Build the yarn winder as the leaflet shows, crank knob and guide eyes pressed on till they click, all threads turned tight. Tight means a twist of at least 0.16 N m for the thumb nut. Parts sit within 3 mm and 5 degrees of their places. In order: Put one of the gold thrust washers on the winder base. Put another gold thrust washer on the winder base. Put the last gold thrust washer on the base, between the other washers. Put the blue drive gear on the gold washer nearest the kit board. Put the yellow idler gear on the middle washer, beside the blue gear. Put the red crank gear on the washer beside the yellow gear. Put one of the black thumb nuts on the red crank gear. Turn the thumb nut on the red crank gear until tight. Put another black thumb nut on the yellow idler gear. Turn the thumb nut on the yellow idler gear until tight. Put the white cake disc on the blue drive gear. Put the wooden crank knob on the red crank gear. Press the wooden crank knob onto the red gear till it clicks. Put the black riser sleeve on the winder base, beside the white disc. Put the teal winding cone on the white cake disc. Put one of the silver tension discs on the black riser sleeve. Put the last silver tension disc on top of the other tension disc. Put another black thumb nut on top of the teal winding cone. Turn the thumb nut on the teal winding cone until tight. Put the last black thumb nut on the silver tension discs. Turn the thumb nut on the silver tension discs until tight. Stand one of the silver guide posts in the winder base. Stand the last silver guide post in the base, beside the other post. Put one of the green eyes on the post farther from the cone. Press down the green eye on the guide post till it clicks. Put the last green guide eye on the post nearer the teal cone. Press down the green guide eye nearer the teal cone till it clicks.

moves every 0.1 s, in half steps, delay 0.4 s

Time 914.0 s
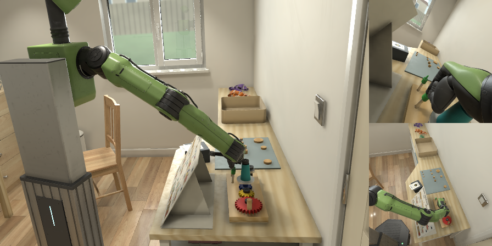C518 R544655554501595532531470590000t521544580i517546624m506543575r490540567e488568504

hold
hold
hold
R501510498498502499500i500499500
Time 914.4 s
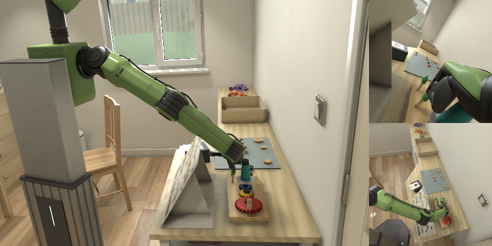C518 R544655554501595532532470590000t521545580i517548625m506543575r490540567e488569504

R499514497498504499500
R500516496500506500500
R500516496500506500500
R500516496
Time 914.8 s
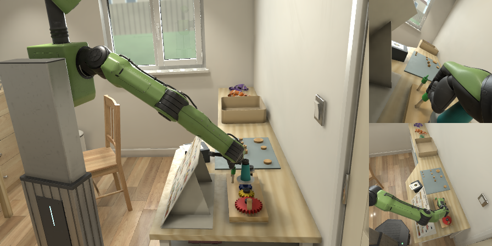C518 R544655554501595532532470590000t521545580i517549625m506543575r490540567e488569504

hold
hold
hold
hold
